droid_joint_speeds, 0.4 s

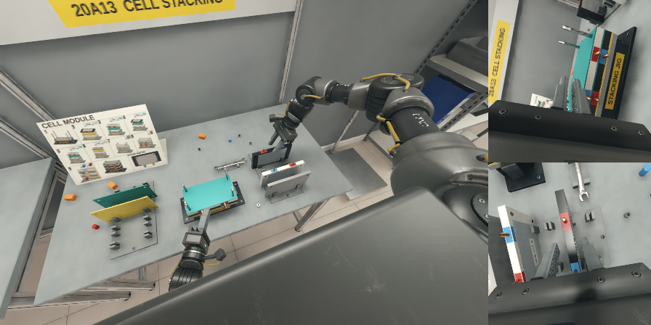R joints 79 45 -102 71 -57 21 29, 573 -343 988, 1 42 -91, 100 -2 0, 37. L joints 0 23 -78 113 51 -10 -85, 372 19 993, 88 -46 -11, -12 1 -99, 9. Torso joints 916. Base. Camera 119 -27 1602, 55 -21 -81, -35 -94 0

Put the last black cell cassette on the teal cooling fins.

[-0.09, -0.06, -0.02, -0.14, 0.06, 0.03, -0.07, 1.00, 0.35, 0.55, 0.07, 0.66, -0.35, -0.96, 0.50, 0.91, -0.001, 0.000, 0.000, 0.000]
